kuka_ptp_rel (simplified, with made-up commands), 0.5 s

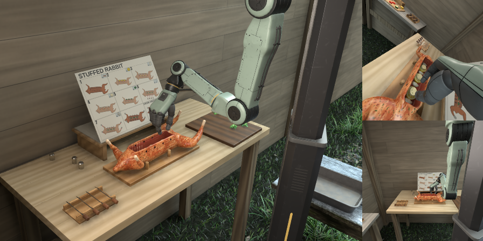R joints 28 1 107 37 -107 -83, 445 -64 125, -1 -3 -100, 41 91 -4, 16, tips 20 32 149, 20 81 151, 9 52 85, -14 49 77. Torso joints 831. Base. Camera -15 1236 839, 25 -86 -44, -95 -30 4

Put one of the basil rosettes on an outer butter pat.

PTP_REL {A1 0.01, A2 0.26, A3 1.33, A4 0.30, A5 -1.27, A6 0.99}
GRIP(15.1)
SET_middle({middle_x -0.6, middle_y -0.4, middle_z 4.4})
